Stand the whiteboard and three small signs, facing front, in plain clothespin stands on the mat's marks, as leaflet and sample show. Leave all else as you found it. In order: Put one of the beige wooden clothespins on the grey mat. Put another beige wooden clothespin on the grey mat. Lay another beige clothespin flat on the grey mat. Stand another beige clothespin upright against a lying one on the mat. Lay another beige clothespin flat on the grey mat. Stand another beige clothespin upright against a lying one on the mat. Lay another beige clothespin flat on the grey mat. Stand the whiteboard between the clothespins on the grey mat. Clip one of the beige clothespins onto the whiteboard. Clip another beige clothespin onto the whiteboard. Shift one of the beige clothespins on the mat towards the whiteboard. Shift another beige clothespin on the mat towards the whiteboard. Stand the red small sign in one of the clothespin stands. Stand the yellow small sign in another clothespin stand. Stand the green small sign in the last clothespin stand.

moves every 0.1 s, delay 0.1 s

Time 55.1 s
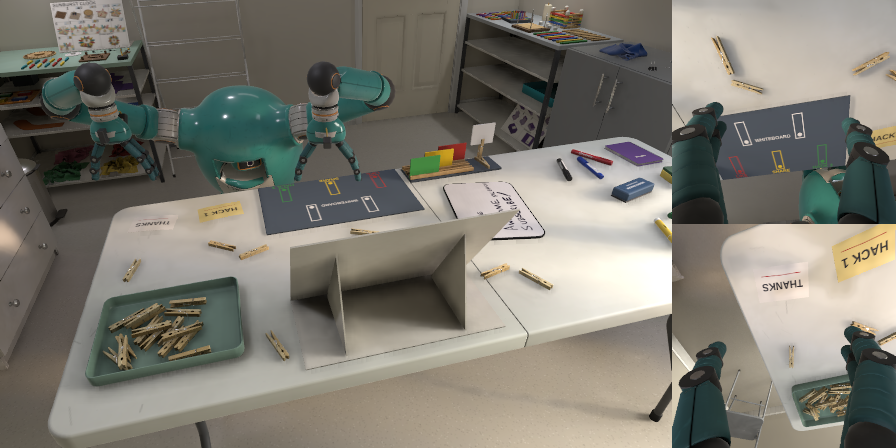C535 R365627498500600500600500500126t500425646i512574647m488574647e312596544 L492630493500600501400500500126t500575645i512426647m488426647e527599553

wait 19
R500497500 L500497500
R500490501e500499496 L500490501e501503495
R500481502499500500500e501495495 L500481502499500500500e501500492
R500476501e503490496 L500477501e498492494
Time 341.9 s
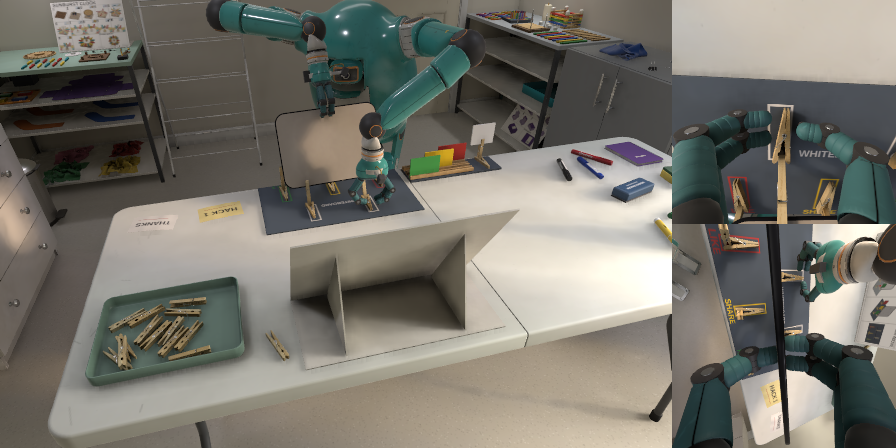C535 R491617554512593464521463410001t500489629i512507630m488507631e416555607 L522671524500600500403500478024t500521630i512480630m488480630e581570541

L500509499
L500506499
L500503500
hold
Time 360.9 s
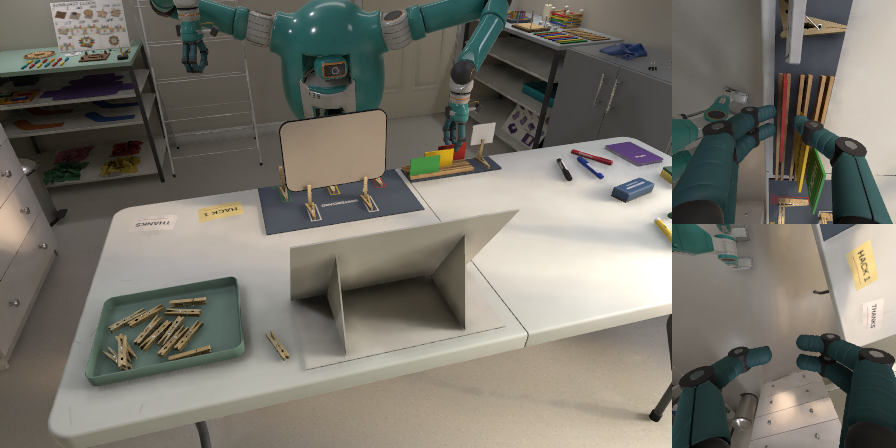C535 R394593598500600500485500401024t500479629i512520631m488520631e357552661 L594660590500600500523500403018t500518646i512483647m488483647e628557640

L500516501
L500508500
L500502500
hold
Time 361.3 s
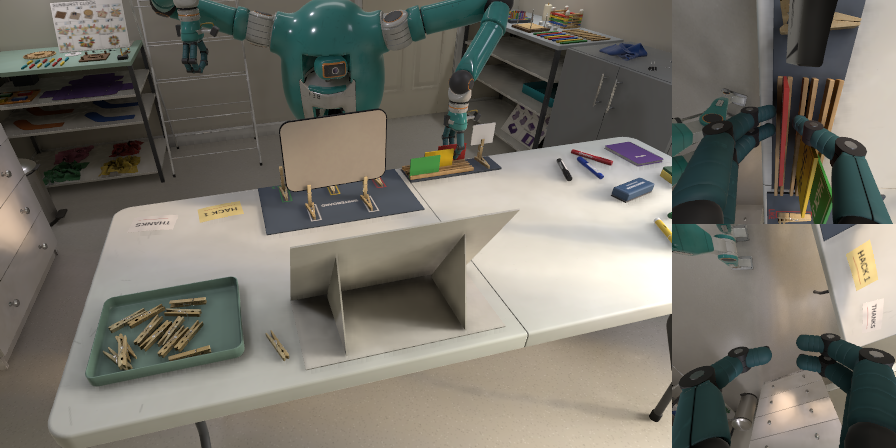C535 R394593598500600500485500401024t500479629i512520631m488520631e357552661 L594664590501600500523500403018t500518646i512483647m488483647e628558637

Lt500495500i500504500m500504500
Li500505500m500505500
Lt500494500i500505500m500505500
Lt500494500i500505500m500505500
Lt500495500i500505500m500505500
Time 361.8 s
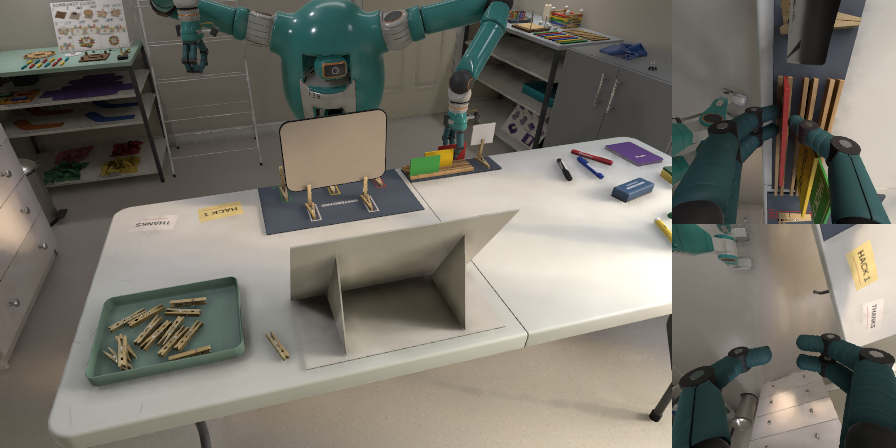C535 R394593598500600500485500401024t500479629i512520631m488520631e357552661 L594664590501600500523500403007t500512646i512488647m488488647e628558637

Lt500494500i500505500m500505500
Lt500499500i500506500m500506500
Lt500493497i500505498m500505498
Lt500481490i500514493m500514493
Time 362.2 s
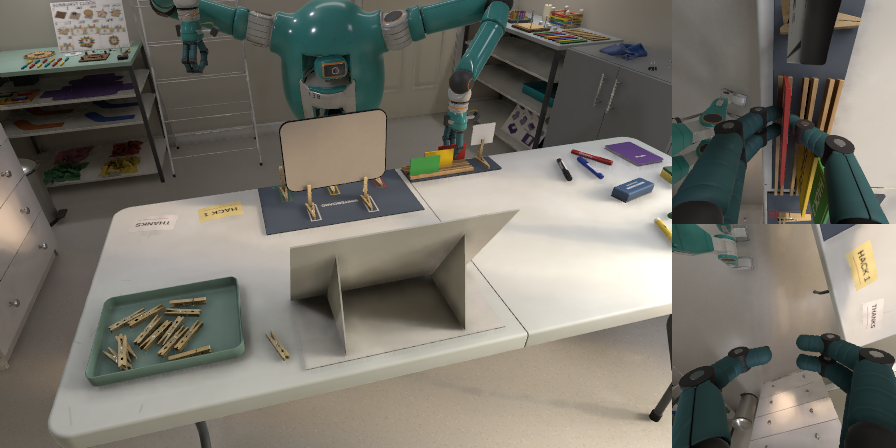C535 R394593598500600500485500401024t500479629i512520631m488520631e357552661 L594664590501600500523500403000t500510646i512492648m488492647e628558637

Lt500470481i500521488m500521488
Lt500469479i500523486m500523486
L500497500t500469479i500524486m500524486
L500484500t500470480
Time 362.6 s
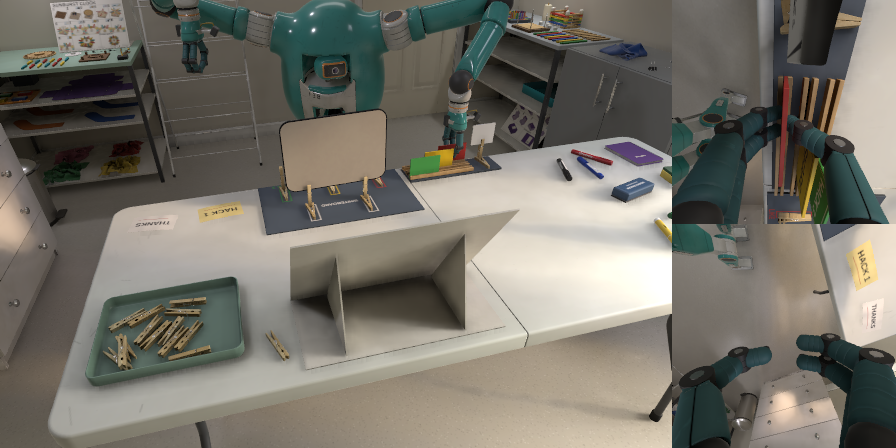C535 R394593598500600500485500401024t500479629i512520631m488520631e357552661 L594664590501600500523500403000t500507645i512492646m488492646e628558637

L500468499
L497454499e502494527
L491447498e502497524
L472459494502500501500
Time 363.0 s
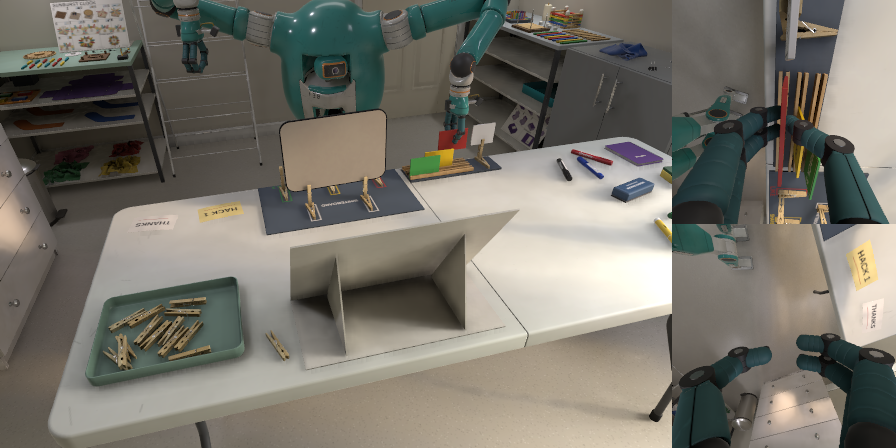C535 R394593598500600500485500401024t500479629i512520631m488520631e357552661 L592646590500600499523499403000t500507645i512493646m488492646e628556647

L453477489504499501500
L443491486505500501500
L440497485505500502500
L439499486505500502500
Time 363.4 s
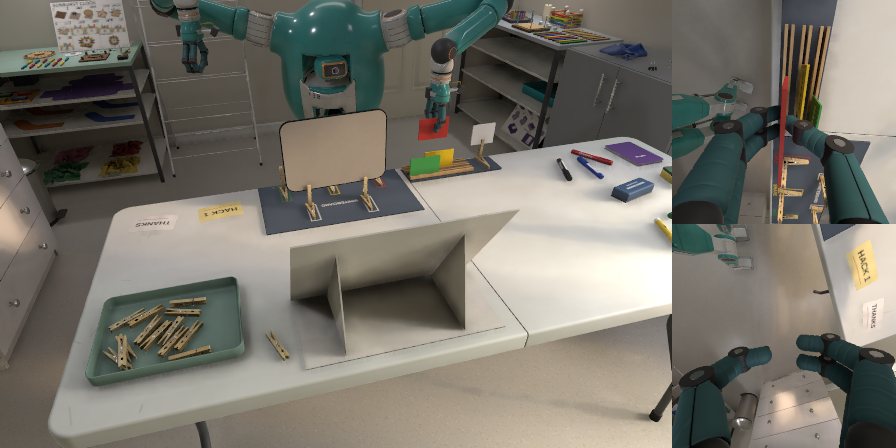C535 R394593598500600500485500401024t500479629i512520631m488520631e357552661 L570639584499600506523506403000t500507645i512493646m488492646e625557627

L439499486504500502500e471504438
L439500486504500502500e465503441
L441500486504500501500e461503446
L445502487503500501500e461504454
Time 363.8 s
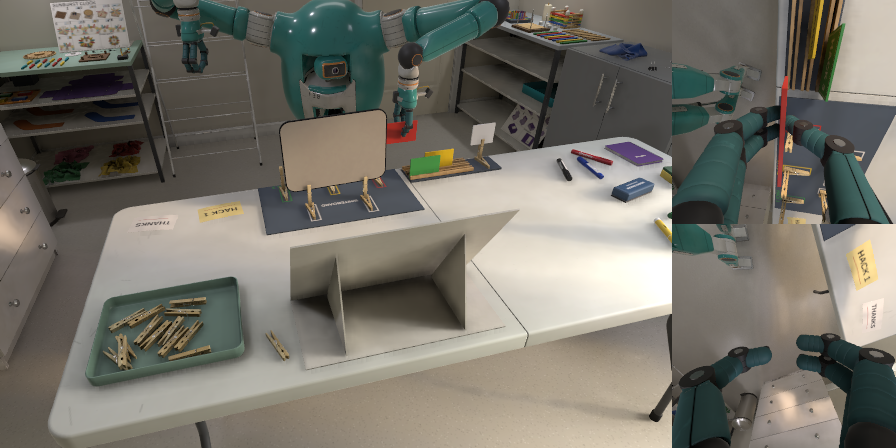C535 R394593598500600500485500401024t500479629i512520631m488520631e357552661 L543639578497599512523513404000t500507645i512493646m488492646e610559600

L454503490502500501500e466505465
L466502493e473504476
L478503496e484502486
L489501497
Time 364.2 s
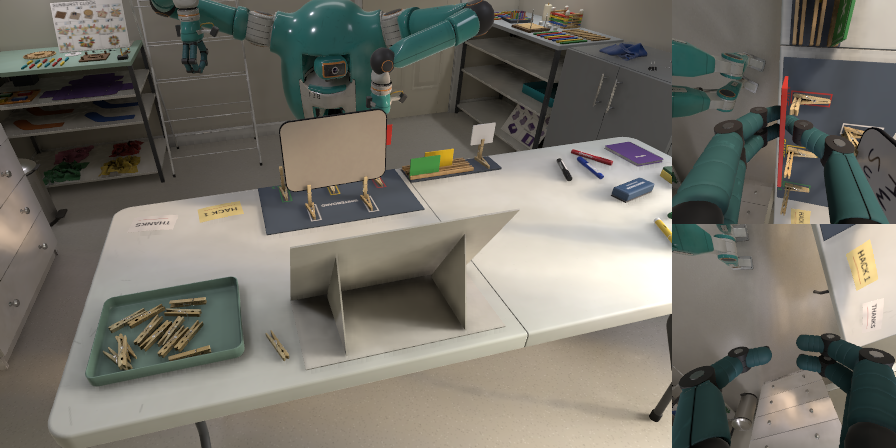C535 R394593598500600500485500401024t500479629i512520631m488520631e357552661 L529640575497599515523515404000t500507645i512493646m488492646e599561590

L497501499500500501500
hold
hold
hold
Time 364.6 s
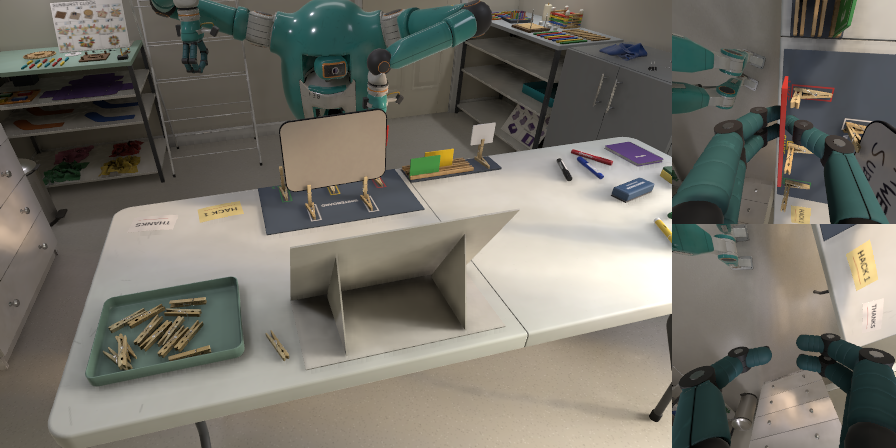C535 R394593598500600500485500401024t500479629i512520631m488520631e357552661 L527641575496599514523515404000t500507645i512493646m488492646e597561588

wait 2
L503504497495500498500
L505508494492500496500
L504508495494500497500
L501507498
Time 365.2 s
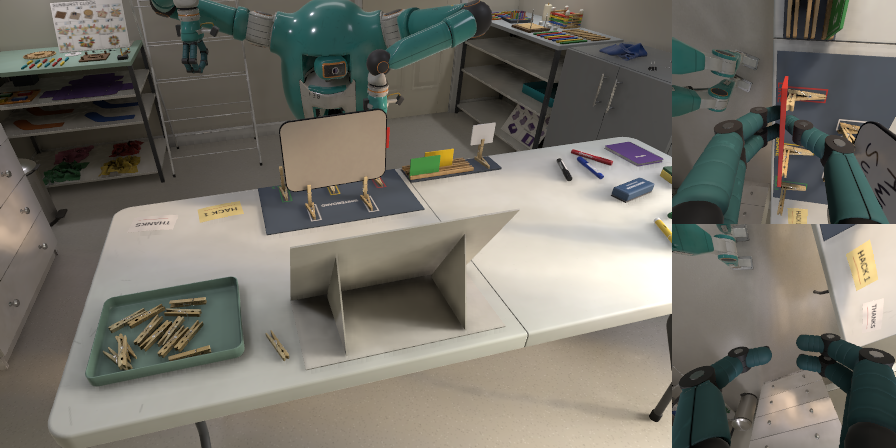C535 R394593598500600500485500401024t500479629i512520631m488520631e357552661 L528643573500600507523507403000t500507645i512493646m488492646e597561588

L500504500
hold
hold
L500501500
L499504500
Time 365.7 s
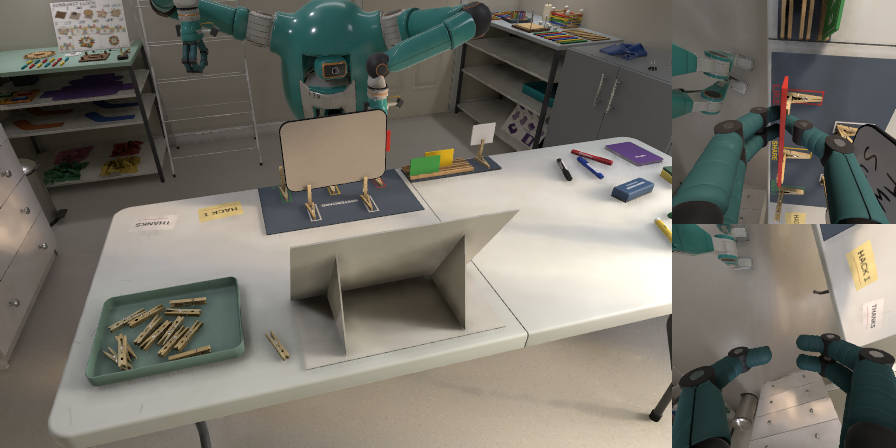C535 R394593598500600500485500401024t500479629i512520631m488520631e357552661 L529644573500600506523506403000t500507645i512493646m488492646e597562588

L499506500
L500506500
L500505500500497500500
L501506501500494500500
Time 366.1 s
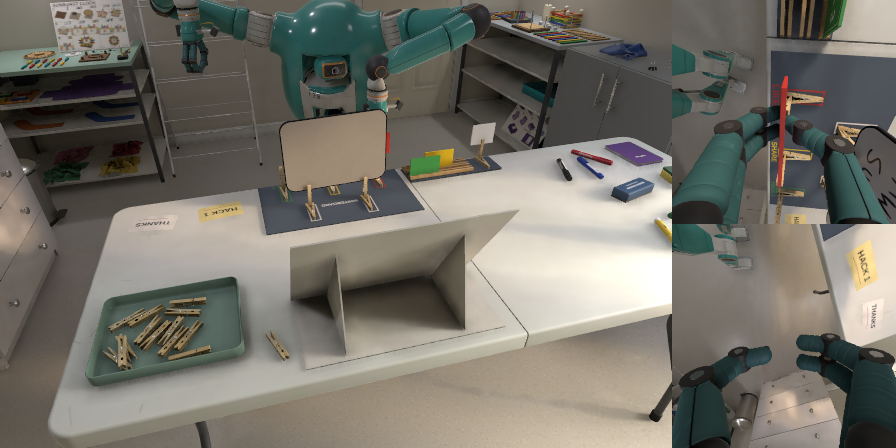C535 R394593598500600500485500401024t500479629i512520631m488520631e357552661 L528646573500600506524506403000t500507645i512492646m488493646e596563587

L501505500500498500500
L501504500500508499500
L501504500500507499500
L501504501500495500500
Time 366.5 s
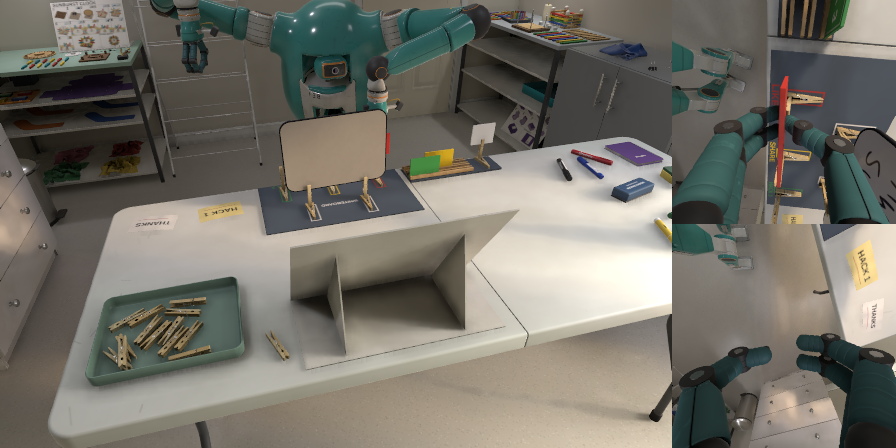C535 R394593598500600500485500401024t500479629i512520631m488520631e357552661 L528647572500600506521505402000t500507645i512492646m488492646e596563587

L501505501
L501504500501505500500
L501504500501507499500
L500505500500495500500
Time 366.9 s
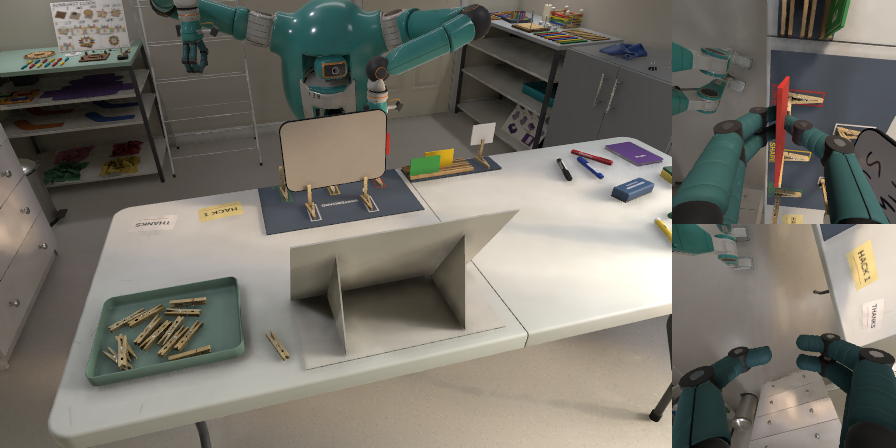C535 R394593598500600500485500401024t500479629i512520631m488520631e357552661 L528647572500600506521506402000t500506645i512492646m488492646e596563587

L501505501500491500500t500472482i500526486m500525486
L501504501500499500500
L501504500500504500500
L501504500501503500500
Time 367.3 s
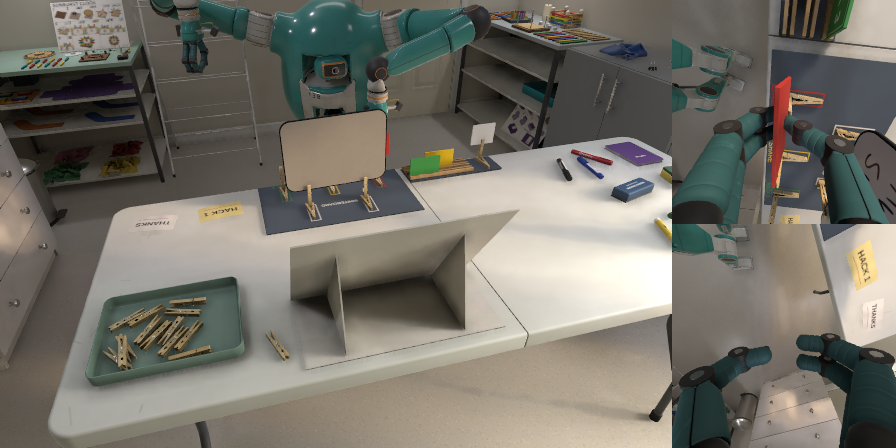C535 R394593598500600500485500401024t500479629i512520631m488520631e357552661 L528647573500600505525505403000t500506644i512492646m488492646e596564587

hold
hold
hold
hold
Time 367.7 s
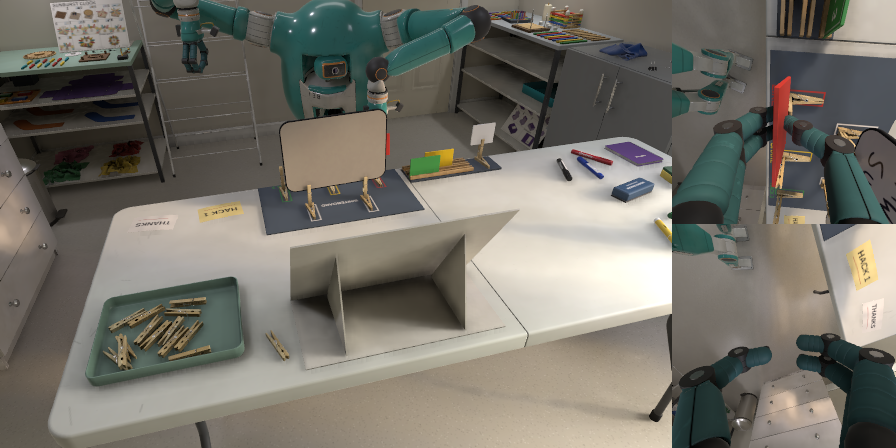C535 R394593598500600500485500401024t500479629i512520631m488520631e357552661 L528647572500600506524506403000t500506644i512492646m488492646e597564587

hold
L500497500
L500493500
L499489500501500500500
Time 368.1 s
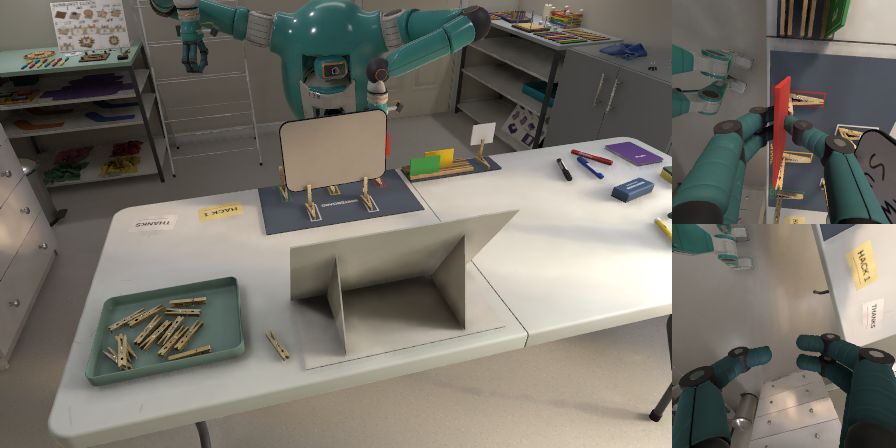C535 R394593598500600500485500401024t500479629i512520631m488520631e357552661 L528647573500600506524506403000t500506644i512492646m488492646e597564587

L498488502503501501500
L497492504505501502500
L496496506505500502500
L496499506504500501500
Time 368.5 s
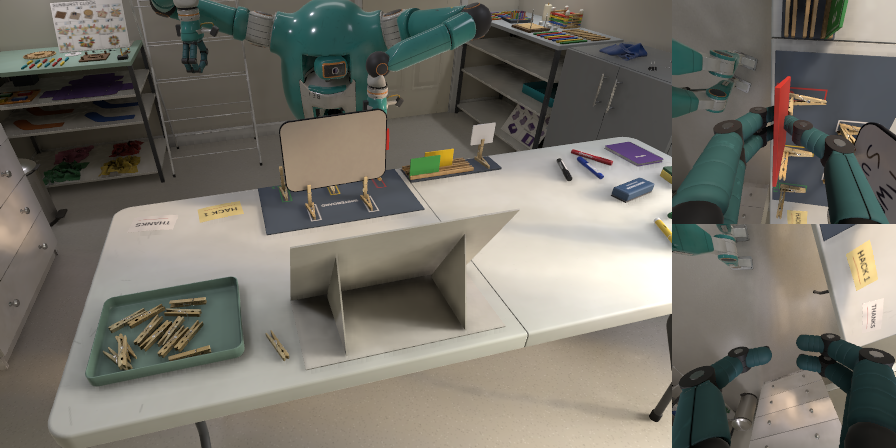C535 R394593598500600500485500401024t500479629i512520631m488520631e357552661 L527643574498599511523511403000t500506644i512492646m488492646e597562587

L497500504503500501500
L498500502
hold
hold
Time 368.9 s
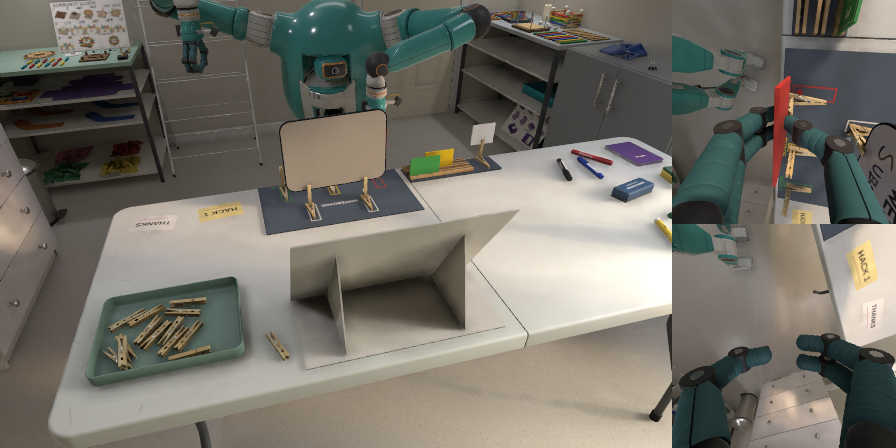C535 R394593598500600500485500401024t500479629i512520631m488520631e357552661 L526643575497599515523515404000t500506644i512492646m488492646e597563587

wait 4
L503503497
L505506493
L507508492
L506508493500499499500
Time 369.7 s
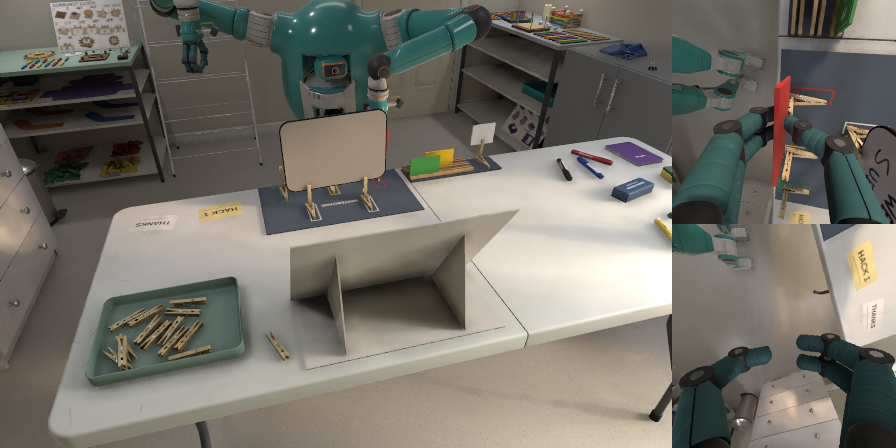C535 R394593598500600500485500401024t500479629i512520631m488520631e357552661 L528645573497599515523515404000t500506644i512492646m488492646e597564587

L504507496t500473483i500527485m500526485
L501505499500500500500
L500503500
hold
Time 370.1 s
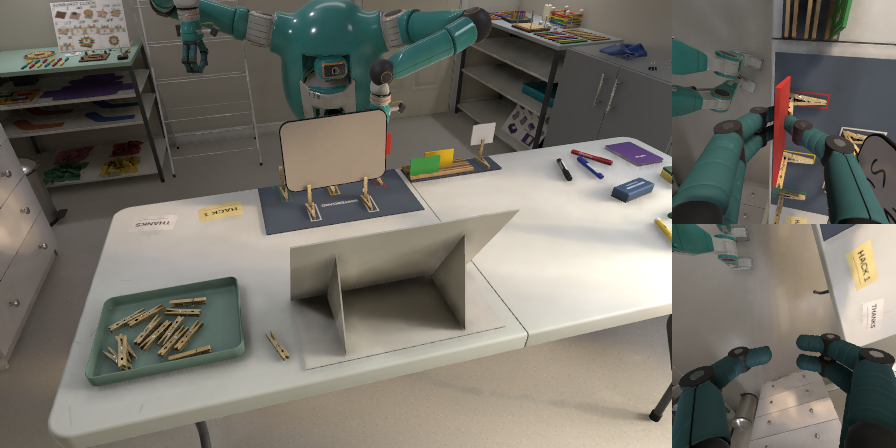C535 R394593598500600500485500401024t500479629i512520631m488520631e357552661 L529647572497599515524515404000t500506644i512492646m488492646e597565587

hold
hold
L499501499501500500500
L499503499502500501500
L500505499503500501500
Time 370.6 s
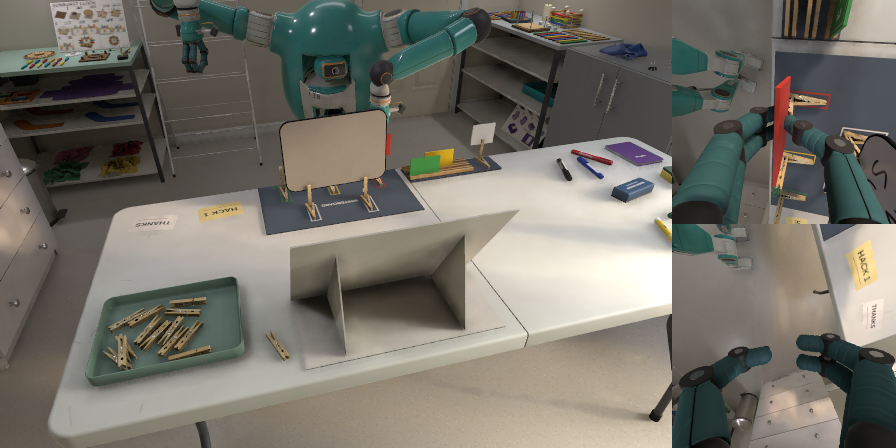C535 R394593598500600500485500401024t500479629i512520631m488520631e357552661 L529648572497599516524516404000t500506644i512492646m488492646e597565587

L501505499503499501500
L501506499502497500500
L500504500501494500500
L500503500500498500500
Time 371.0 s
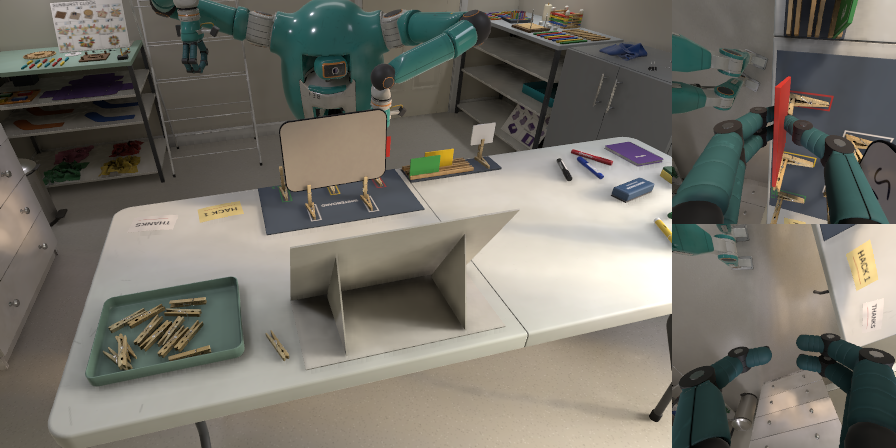C535 R394593598500600500485500401024t500479629i512520631m488520631e357552661 L529649572495598519528519406000t500506644i512492646m488492646e597567587

L500502500500508500500
L500503500
L500504500500495500500
L501505500500492500500
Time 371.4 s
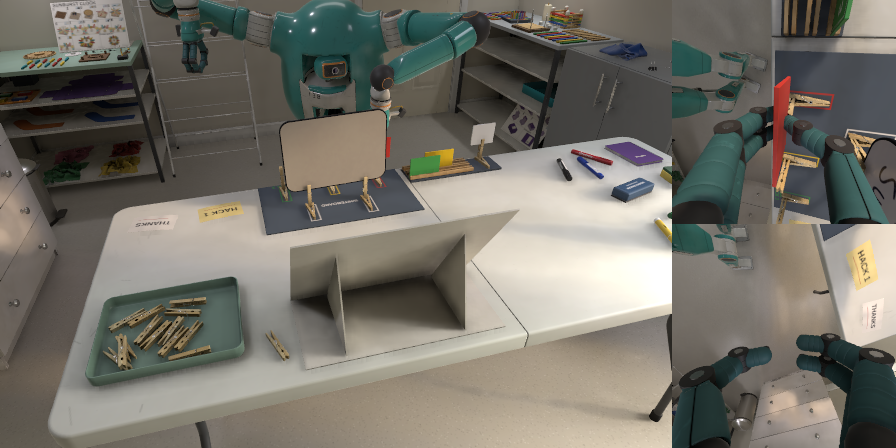C535 R394593598500600500485500401024t500479629i512520631m488520631e357552661 L529649571495598519525519405000t500506644i512492646m488492646e597567586

L501505500500499500500
L501504500500504500500
hold
hold
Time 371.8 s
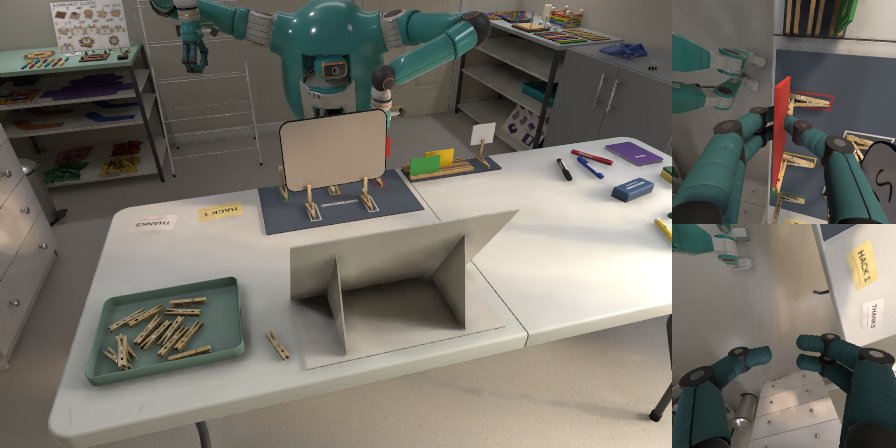C535 R394593598500600500485500401024t500479629i512520631m488520631e357552661 L529650571495598519524519405000t500506644i512492646m488492646e597567587

L501504502499501499500
L501505502498502499500
L501507502498501499500
L500507502498500499500
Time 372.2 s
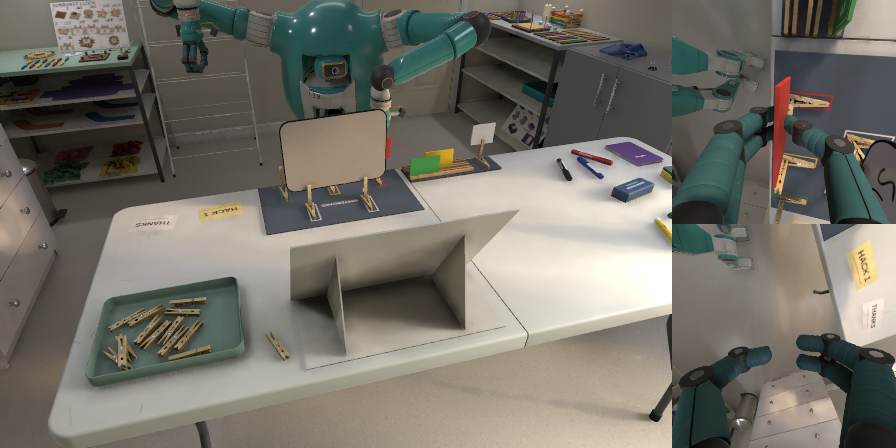C535 R394593598500600500485500401024t500479629i512520631m488520631e357552661 L529651572496599517523517404000t500506644i512492646m488492646e597568586

L500504501498500499500
Lt500474484i500527484
hold
hold
hold
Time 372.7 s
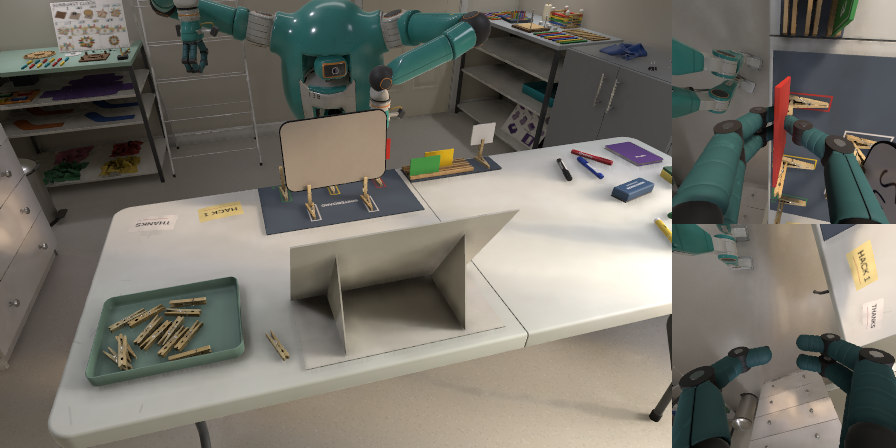C535 R394593598500600500485500401024t500479629i512520631m488520631e357552661 L529651572497599515524515404000t500506644i512492646m488492646e597568586

L501502500
Lt500480489i500521489m500521490
Lt500493497i500508497m500507497
Lt500501500i500499500m500499500
Lt500502500i500498500m500498500
Lt500503500i500497500m500497500
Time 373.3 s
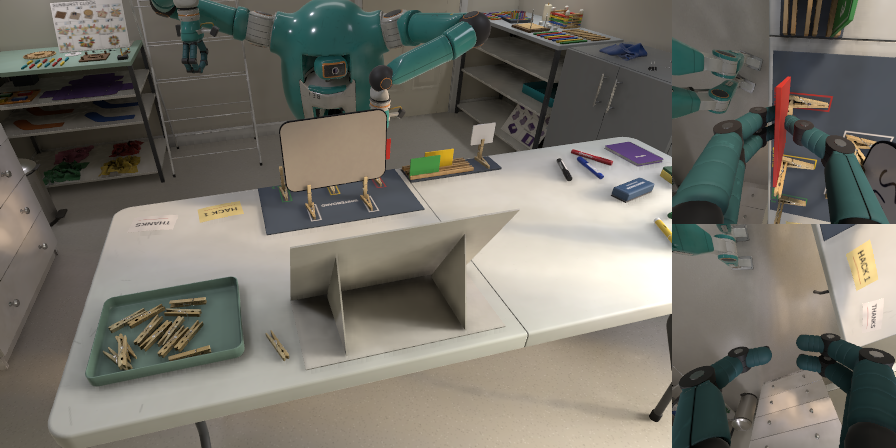C535 R394593598500600500485500401024t500479629i512520631m488520631e357552661 L529651572497599515523515404000t500508645i512491647m488491647e597568586

L500501500t500503500i500496500m500496500
Lt500508500i500493500m500493500
Li500495500m500495500
hold
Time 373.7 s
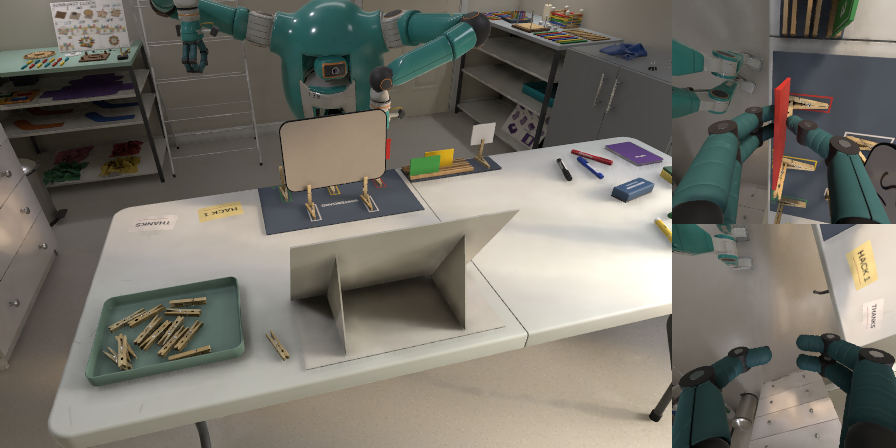C535 R394593598500600500485500401024t500479629i512520631m488520631e357552661 L529651572497599515524515404012t500514645i512485647m488485647e597568586

hold
hold
hold
L501485501499501500500
L504469501498501500500
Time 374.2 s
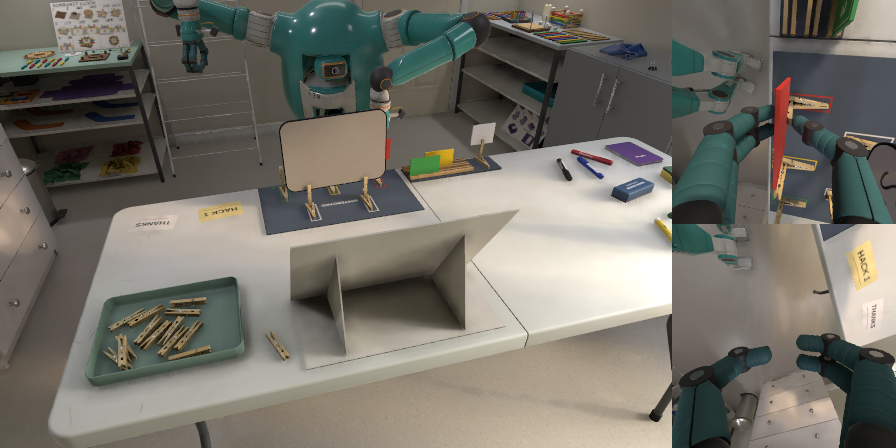C535 R394593598500600500485500401024t500479629i512520631m488520631e357552661 L529651572497599515523515404017t500517645i512483647m488483647e597567587

L515460502497500499500
L529462505496501499500
L544474507496501499500
L554489508496501499500
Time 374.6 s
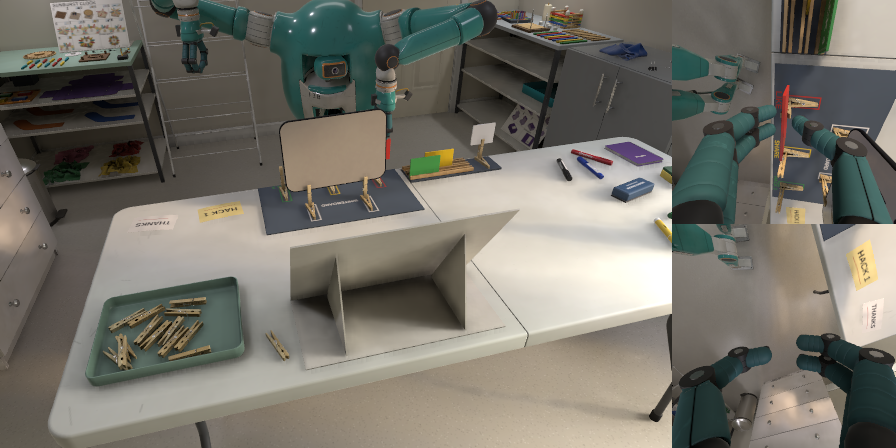C535 R394593598500600500485500401024t500479629i512520631m488520631e357552661 L536636573498599510522510403017t500517645i512483647m488483647e604560594

L557500508496501499500
L557508508496501499500
L552520507496501499500
L548530507496501499500
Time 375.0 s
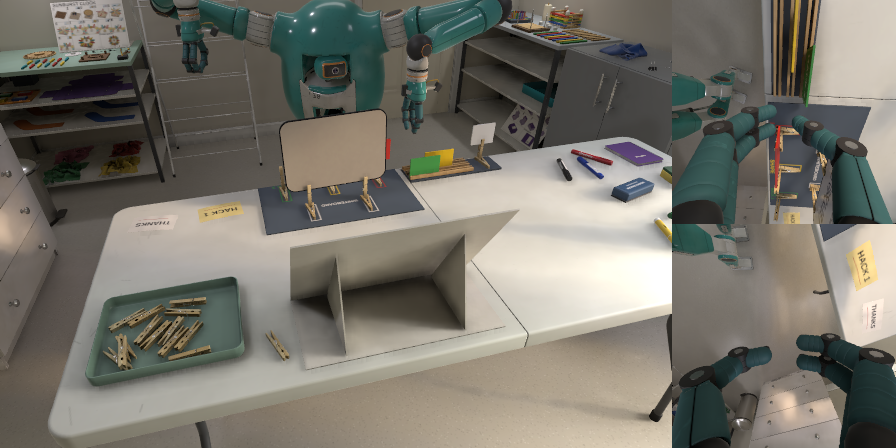C535 R394593598500600500485500401024t500479629i512520631m488520631e357552661 L559635576499600504521504402017t500517645i512483647m488483647e620558615

L540533505
L533530504
L522524503
L511517501
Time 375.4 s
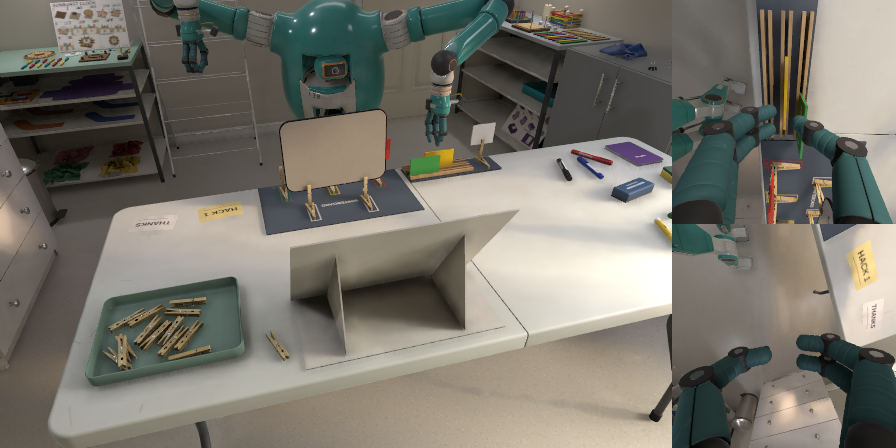C535 R394593598500600500485500401024t500479629i512520631m488520631e357552661 L579649579500600500520500402017t500517645i512483647m488483647e626559628

L504510501
hold
hold
hold
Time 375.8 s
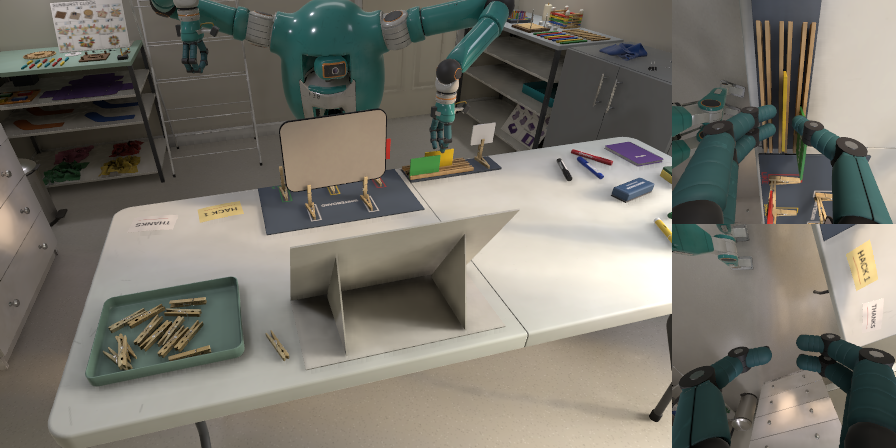C535 R394593598500600500485500401024t500479629i512520631m488520631e357552661 L581653580500600500520500402017t500517645i512483647m488483647e626560628

hold
L500504499500498500500
L501509500500497499500
L501520500
L500528500
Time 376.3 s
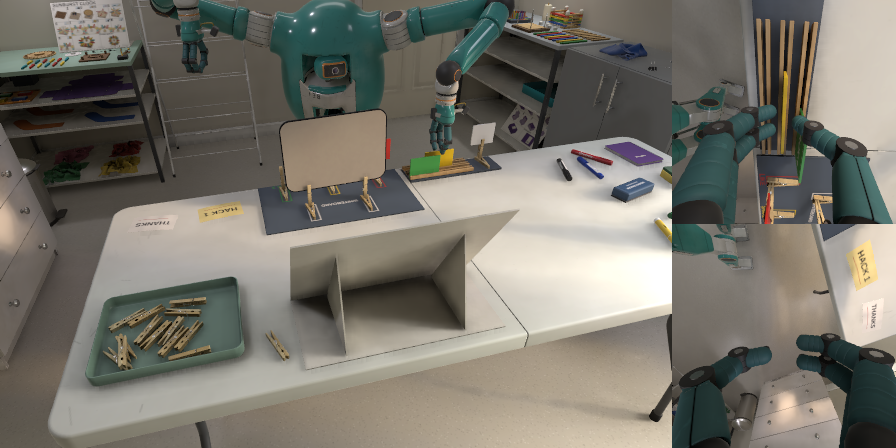C535 R394593598500600500485500401024t500479629i512520631m488520631e357552661 L581656579501600500523500403017t500517645i512483647m488483647e625561626

L500526500e497505488
L500517500
L500507500
hold
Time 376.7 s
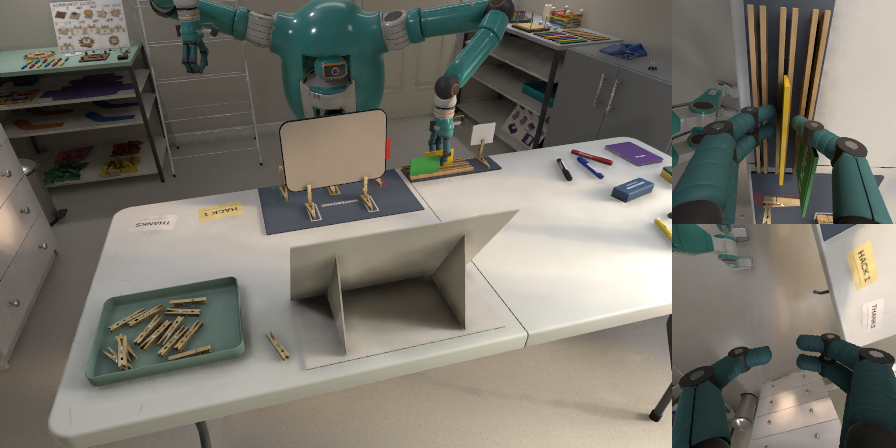C535 R394593598500600500485500401024t500479629i512520631m488520631e357552661 L581665579501600500523500403017t500517645i512483647m488483647e624563621

hold
L500500500t500497501i500505500m500504500
Lt500496501i500506500m500505500
Lt500496500i500506500m500505500
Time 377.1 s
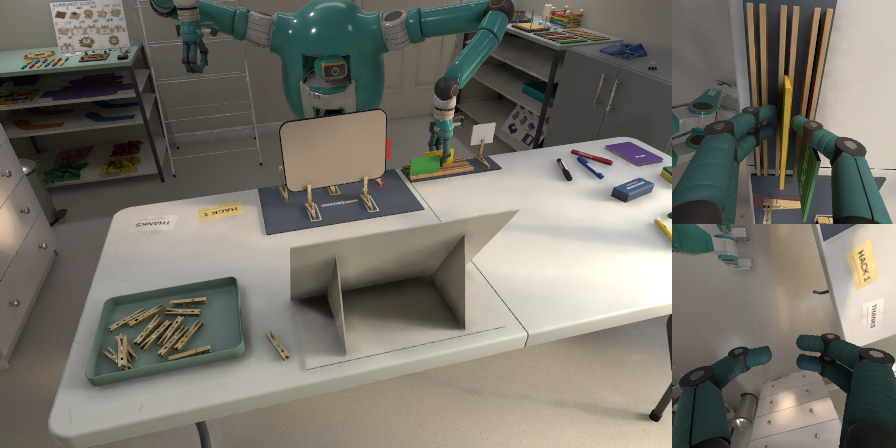C535 R394593598500600500485500401024t500479629i512520631m488520631e357552661 L581665580501600500523500403012t500515646i512487647m488486647e624563622

Lt500494500i500506500m500505500
Lt500494500i500506500m500505500
Lt500495500i500506500m500505500
Lt500499500i500501500m500506500
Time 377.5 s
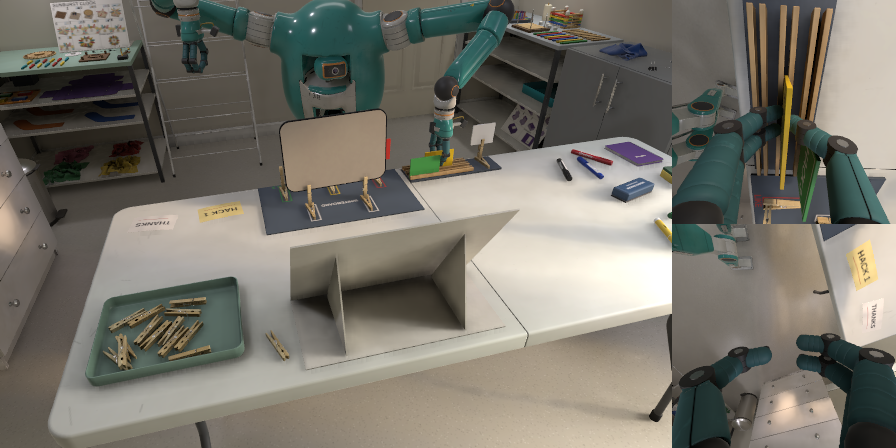C535 R394593598500600500485500401024t500479629i512520631m488520631e357552661 L581665580501600500523500403002t500510646i512492648m488491647e624563622

Lt500493497i500506497m500505498
Lt500481490i500515492m500513493
Lt500471481i500523487m500520488
Lt500469480i500525486m500522487
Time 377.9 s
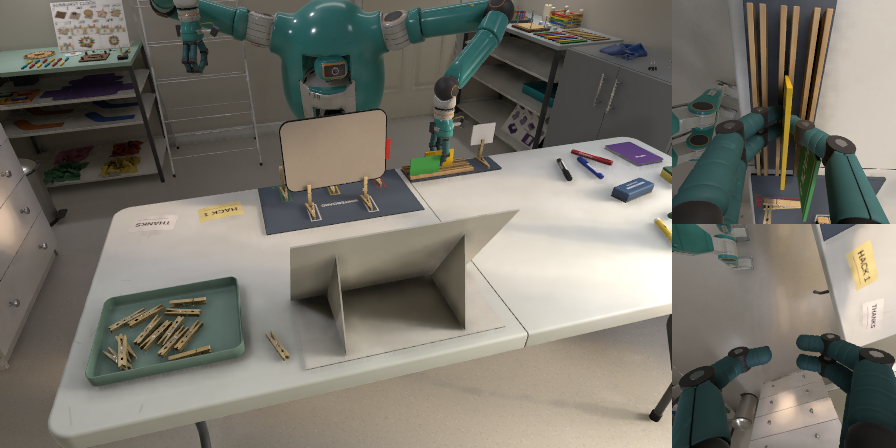C535 R394593598500600500485500401024t500479629i512520631m488520631e357552661 L581665580501600500523500403000t500508645i512493647m488493646e624563622

L500498500m500522487
L500485500t500471481i500525486
L500470499
L498456499
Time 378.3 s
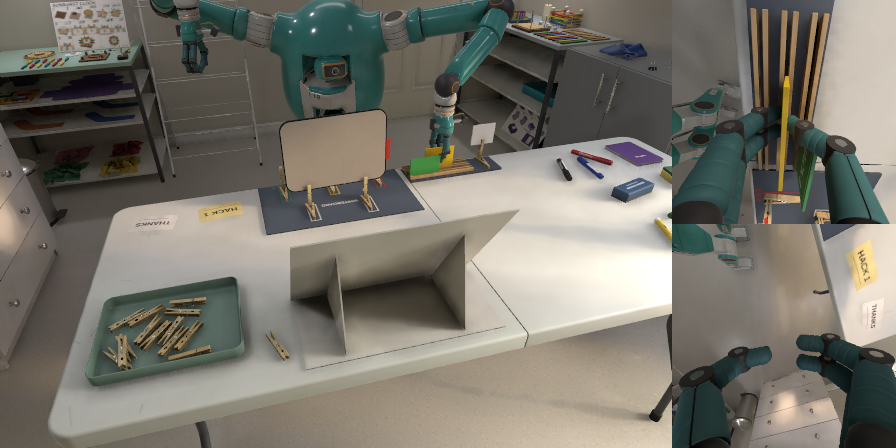C535 R394593598500600500485500401024t500479629i512520631m488520631e357552661 L581659579501600500523500403000t500508645i512493647m488493646e625561625

L494448500
L481450498
L465459496501500501500
L454468493502500501500
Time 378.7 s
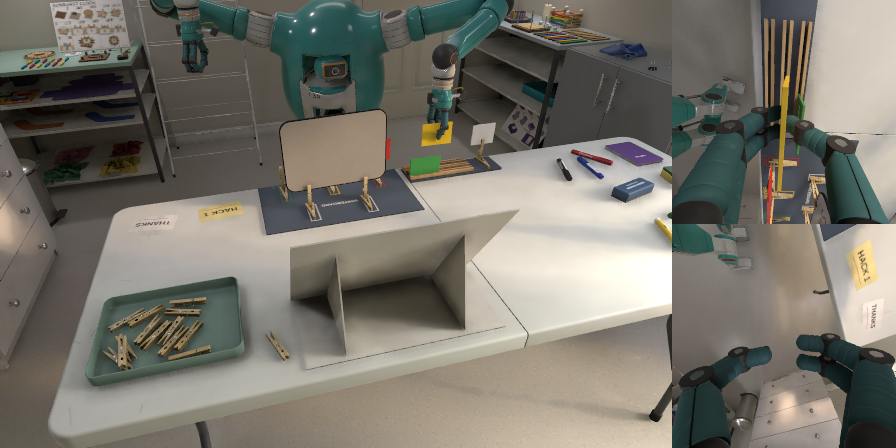C535 R394593598500600500485500401024t500479629i512520631m488520631e357552661 L573638579500600500523500403000t500508645i512493647m488493646e625558627

L448475492503500501500
L445480492504500501500e475497452
L444484492504500501500e470494452
L443489492503500501500e464497452
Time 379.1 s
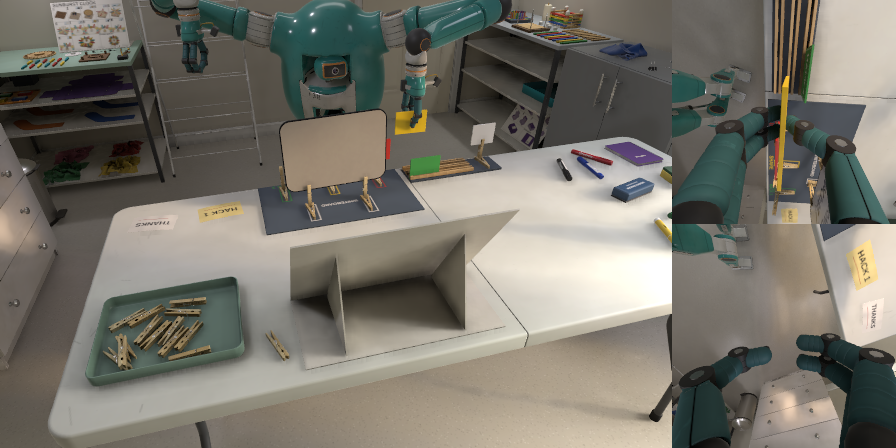C535 R394593598500600500485500401024t500479629i512520631m488520631e357552661 L553630575499600504523504403000t500508645i512493647m488493646e618557613

L442494492503500501500e460499454
L443498492503499501500e457500458
L442499492503499502500e453501462
L443500492503500502500
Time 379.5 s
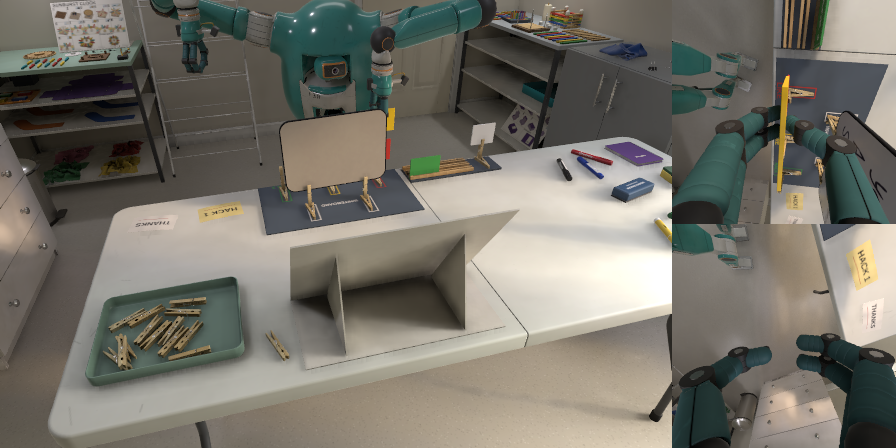C535 R394593598500600500485500401024t500479629i512520631m488520631e357552661 L524627571498600510524510403000t500508645i512493647m488493646e596556588

L442500492502500502500
L444507492503500501500
L448514492503500501500
L458524494
